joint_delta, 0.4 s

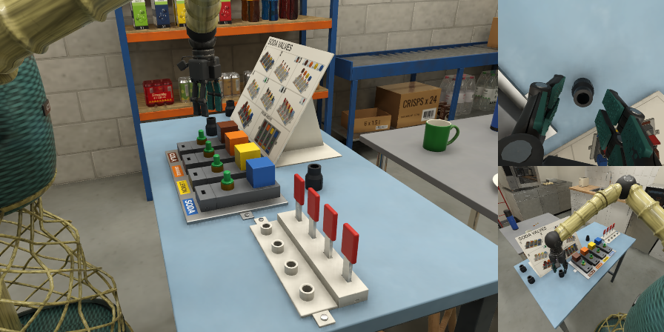R joints 116 16 66 109 -70 -68 -46, 612 114 86, 0 0 -100, 76 65 0, 54. Torso joints 591. Base. Camera 445 -998 405, 23 88 -42, 96 -27 -4

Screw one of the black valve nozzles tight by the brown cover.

R488500494496487506502500 T499 B500500500
